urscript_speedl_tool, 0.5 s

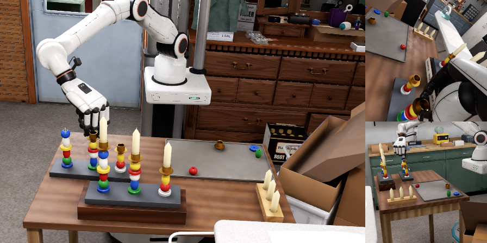R -247 706 1273, 2 100 0, 92 -2 -40, 8, tips 15 45 176, 27 86 178, 10 63 99, -14 59 88, -31 58 79. Camera 874, 4 45 89, 100 -8 0

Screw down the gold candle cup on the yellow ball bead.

speedl(in_tool([0.000, 0.000, 0.000, 0.00, 0.00, 0.00]), a=5)
rq_move(225)
set_thumb([-0.007, -0.033, 0.006])
set_index([-0.002, 0.033, 0.007])
set_middle([0.000, 0.000, 0.000])
set_ring([0.000, 0.000, 0.000])
set_little([0.000, 0.000, 0.000])
